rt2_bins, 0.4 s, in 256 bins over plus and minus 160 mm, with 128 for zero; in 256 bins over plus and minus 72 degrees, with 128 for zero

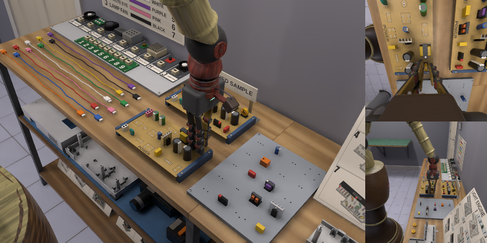R 587 -109 34, 0 0 -100, 99 -11 0, 15. Camera 45 -475 668, 60 46 -65, 62 -78 1

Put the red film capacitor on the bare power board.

0 129 118 159 128 128 128 219
